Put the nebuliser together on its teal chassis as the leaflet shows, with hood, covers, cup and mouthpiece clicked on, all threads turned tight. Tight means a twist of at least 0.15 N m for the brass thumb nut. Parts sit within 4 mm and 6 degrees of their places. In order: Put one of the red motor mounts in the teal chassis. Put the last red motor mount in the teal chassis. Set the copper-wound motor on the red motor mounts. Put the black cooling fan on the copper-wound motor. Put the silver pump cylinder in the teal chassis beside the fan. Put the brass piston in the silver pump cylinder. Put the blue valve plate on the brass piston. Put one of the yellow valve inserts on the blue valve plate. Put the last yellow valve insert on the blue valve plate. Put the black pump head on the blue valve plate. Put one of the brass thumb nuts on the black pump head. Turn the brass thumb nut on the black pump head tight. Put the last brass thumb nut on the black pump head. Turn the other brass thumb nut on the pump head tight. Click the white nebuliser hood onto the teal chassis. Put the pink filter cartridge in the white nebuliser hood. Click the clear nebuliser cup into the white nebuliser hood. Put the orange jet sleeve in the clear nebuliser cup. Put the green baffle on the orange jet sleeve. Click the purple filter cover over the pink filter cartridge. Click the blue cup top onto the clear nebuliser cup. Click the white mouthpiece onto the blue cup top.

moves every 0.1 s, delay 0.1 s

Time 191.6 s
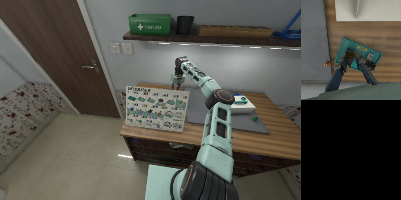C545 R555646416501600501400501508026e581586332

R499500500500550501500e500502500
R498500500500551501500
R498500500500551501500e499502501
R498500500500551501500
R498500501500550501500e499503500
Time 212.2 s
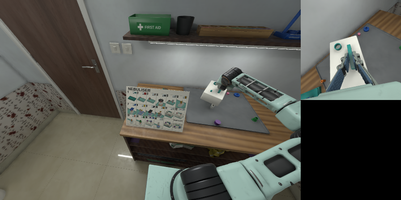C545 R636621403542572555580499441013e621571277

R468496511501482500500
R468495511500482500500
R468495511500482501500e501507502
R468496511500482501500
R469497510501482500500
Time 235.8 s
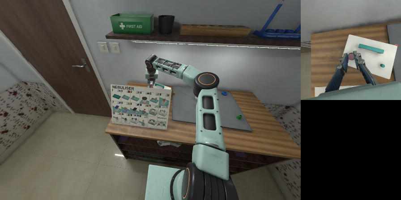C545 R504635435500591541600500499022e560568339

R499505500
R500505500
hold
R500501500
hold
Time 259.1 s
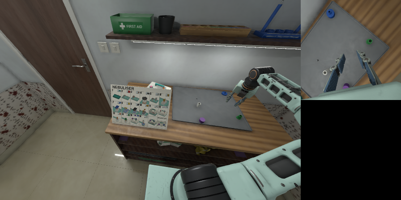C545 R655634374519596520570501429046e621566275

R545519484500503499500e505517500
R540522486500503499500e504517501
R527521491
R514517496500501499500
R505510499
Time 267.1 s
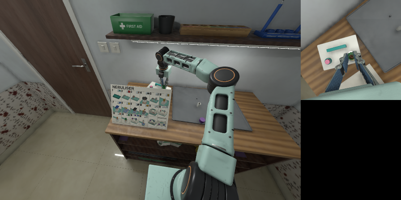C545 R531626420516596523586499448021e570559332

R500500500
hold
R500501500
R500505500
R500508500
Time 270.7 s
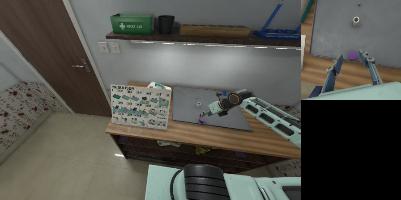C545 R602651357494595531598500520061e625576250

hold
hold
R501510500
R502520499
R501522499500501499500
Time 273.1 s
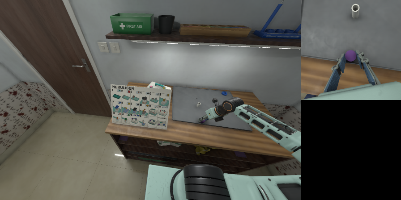C545 R603663357495595530598499520038e626581252

hold
R499487501
R498474502e498487502
R491463506e497481508
R483459513500501499500e496477516
R476460519500502498500e495476524
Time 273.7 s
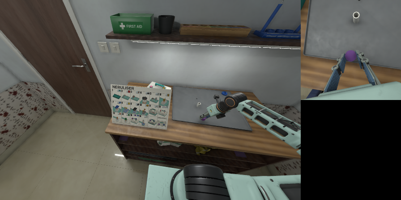C545 R601653358495595530598499520038e625576253

R471466522500502499500
R468469524500502499500
R465471526500502499500e488478537
R465474528501502499500e487483537
R463476529501502499500e484483539
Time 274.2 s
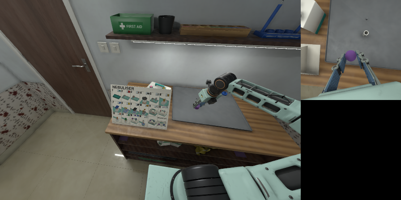C545 R585633371499595530599496516038e621563270

R462479529501502498500e480483541
R462481529501502498500e477484541
R461483530501502498500e475486541
R461486530501502498500e473489540
R460489530501503498500e469491540
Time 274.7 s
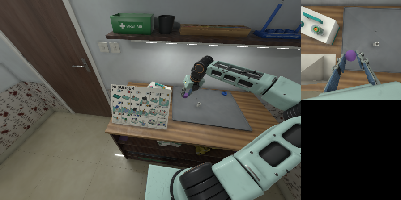C545 R562621389504595531599492511038e606553297

R459492531501503498500e467494539
R458495532501502498500e464497540
R459499531501502498500e463500538
R460502531501502498500e461504536
R458504532502502498500e458507535
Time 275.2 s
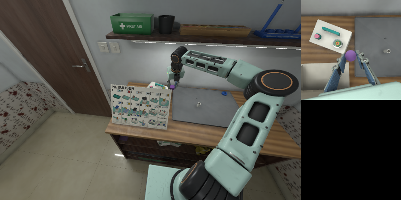C545 R539618407509595531599488506038e586552319

R458507532502503498500e456509532
R459509531501503498500e453512530
R460511531501502498500e451515528
R460514531502502498500e449517525
R462517530502502498500e448520521
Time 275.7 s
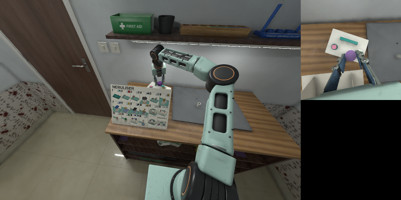C545 R516622424514594530599485501038e559559336

R465519527502502498500e449521517
R476520519e465518511
R488519510501500499500e481514506
R497512504
R500505502
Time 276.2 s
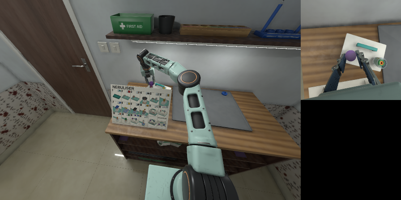C545 R503632435518594531598482498038e541568342

hold
hold
R499505499
R498510499
R498510499
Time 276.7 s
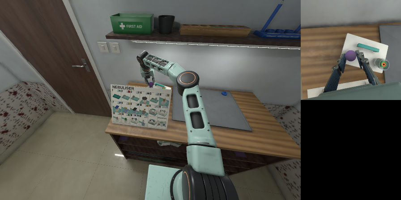C545 R503633435518593531598482498038e541568342

R499506500
R501504500
R501504500
R502503500
R504501500
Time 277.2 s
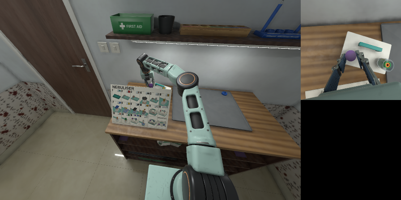C545 R502637435518593531598482498038e542570342

R503500500500500502500
R503500500500500504500
R503500500500501507500
R503500500500501509500
R502502499500500509500
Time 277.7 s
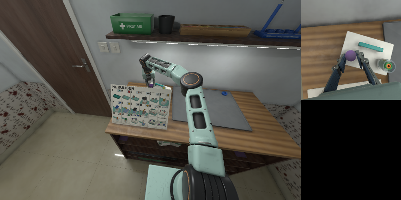C545 R504637435509595531600491498038e549570341

R501502500500500507500e516507499
R500502500
hold
hold
hold
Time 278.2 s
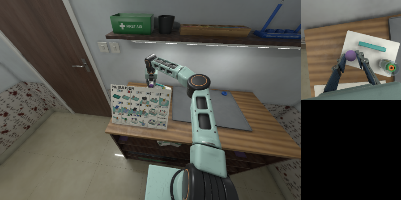C545 R504638435502595531600499498038e553572341

R500502500
R500504500
R500508500
R500511500
R500514499
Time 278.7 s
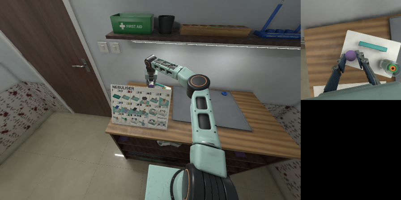C545 R504640435501595532600499498038e554572342

R500519500
R500519500
hold
R500509500
R500502500
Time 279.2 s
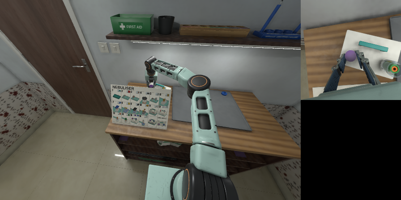C545 R504641435501594533600499498038e554573342

R500501500
hold
hold
R500499499
hold
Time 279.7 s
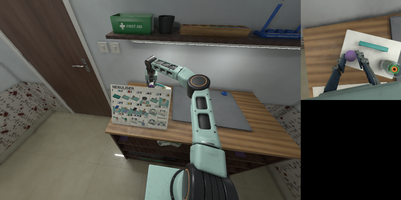C545 R504641435501595532600499498038e554572341

R500498499
R500497500
hold
R500497499500500500500
hold
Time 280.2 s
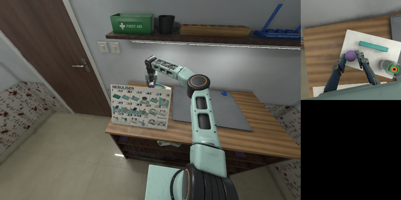C545 R504641435501595531600499498038e554572341

hold
R500497499500500500511
hold
hold
hold
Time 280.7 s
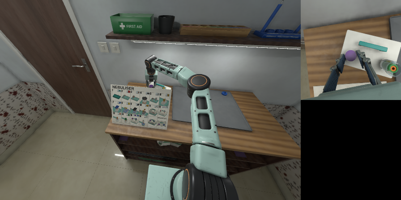C545 R504640435501595532600499498049e554572341

R500495501
R500483500
R508478500501501500500e506492497
R522483502501502500500
R536490504502504500505
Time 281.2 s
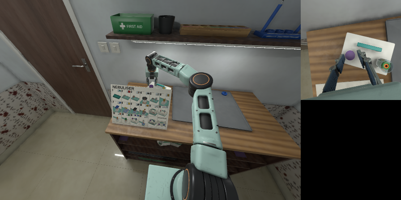C545 R509633435502595532600499496049e557569340

R546495504503505500500
R553500504503506500509e534499489
R555503504502506500500e533503488
R554505504502506500503e530502488
R553506504503506500500e528503488
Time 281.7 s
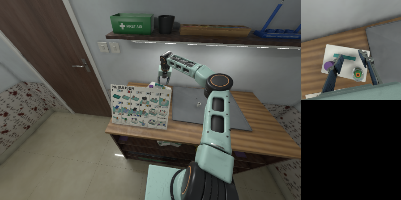C545 R537633437506593537599500486061e574567333

R554508504503506499503e525503488
R554509504503506499500e523503488
R553509505503506499503e521506489
R553510504503506499500e520508490
R553510504503506499503e518508490
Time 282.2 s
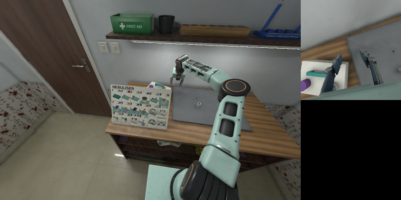C545 R567638439512590541597500474068e587571327

R553510504503506499500e516508490
R554511505503507499500e513510493
R553511505503506499500e512511493
R554512504503506499500e511511493
R554512504504506499500e510512495
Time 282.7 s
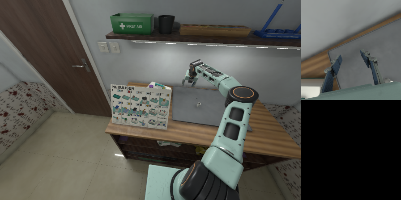C545 R596644441517588544593500463071e594576323

R554512504504506498500e507514498
R552513504503506498500e503515500
R547512504503506498500e500514504
R540512503502505498500e497514505
R527509503502503499500
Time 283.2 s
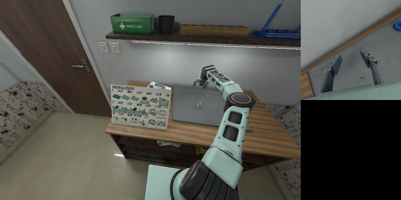C545 R624650442524585546588500453071e595584323

R511503502
hold
hold
hold
B500499500
B500496500
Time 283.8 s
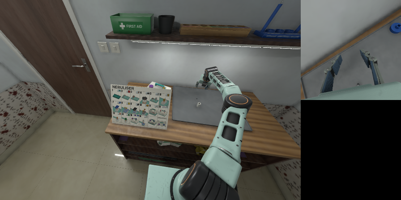C545 R627651442525585547588500452071e595585323

B500491500
B500486500
B500481500
B500477500
B500473500
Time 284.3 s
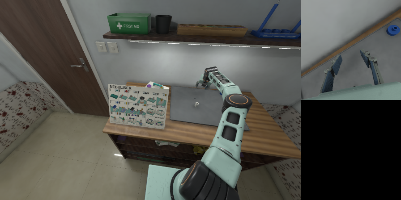C545 R627651442525585547588500452071e596585323

B500471500
B500468500
B500466500
B500464500
B500464500
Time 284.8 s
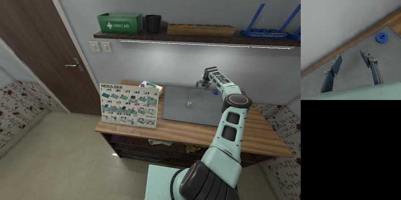C545 R627651442525585547588500452071e596585323

B500463500
B500464500
B500465500
B500467500
B500470500
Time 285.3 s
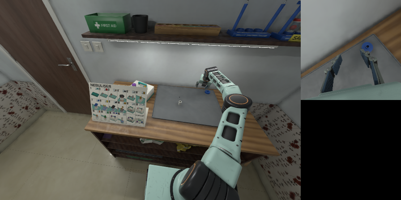C545 R627651442525585547588500452071e596585323

B500472500
B500475500
B500480500
B500484500
B500488500
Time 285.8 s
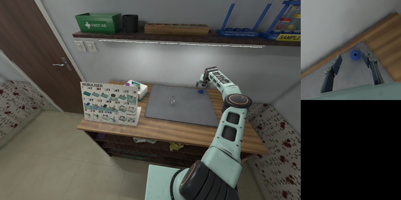C545 R627651442525585547588500452071e595585323

B500493500
hold
hold
hold
hold
